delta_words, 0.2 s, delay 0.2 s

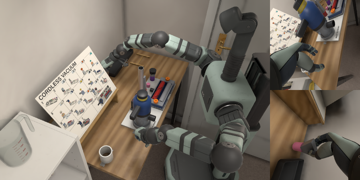R -200 991 1163, -22 90 37, -85 1 -53, 15, tips 13 25 104, 20 54 105, 5 53 105, -8 34 49. L 35 950 596, 1 100 -1, 52 -1 -86, 42, tips 12 -12 104, 19 -66 105, 5 -66 105, -9 -34 56. Base. Camera 1092, 0 71 70, 100 0 0

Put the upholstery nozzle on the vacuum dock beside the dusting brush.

R right 33 up 32 near 9 ccw 16 close 15t501517494i499492498m500491497r500501498 L right 0 close 1t500500500i500499500m500501500r500500499 B500500500
